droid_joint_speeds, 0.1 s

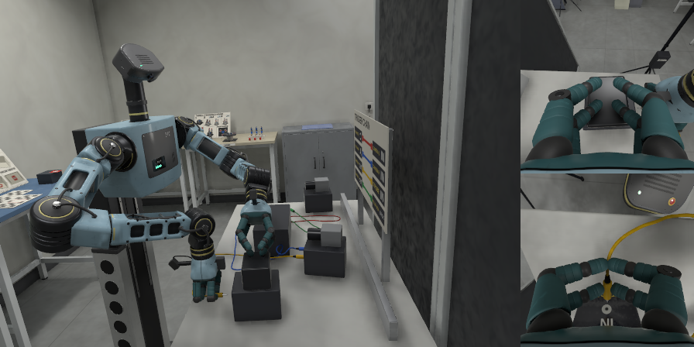R joints 36 71 -62 119 64 -77 -56, 371 -292 885, 1 0 -100, -22 98 0, 0, tips 19 -6 110, 19 8 110, -19 12 108, -19 -11 108. L joints 59 -8 -67 64 68 -48 67, 500 -257 1026, 15 -78 -61, -98 -19 0, 14, tips 19 15 131, 19 -15 131, -19 -15 131, -19 15 131. Torso joints 776. Base. Camera 747 -1011 1434, -27 93 -26, 96 26 -8

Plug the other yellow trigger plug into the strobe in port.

[0.09, -0.18, 0.00, -0.17, 0.03, -0.22, -0.06, 1.00, 0.000, 0.000, 0.000, 0.000, 0.000, 0.000, 0.000, 0.000, 0.000, 0.000, 0.000, 0.000, 0.00, 0.00, 0.00, -0.01, 0.00, 0.00, 0.00, 0.87, 0.000, 0.000, 0.000, 0.000, 0.000, 0.000, 0.000, 0.000, 0.000, 0.000, 0.014, 0.001, 0.000, 0.000, 0.000, 0.00]
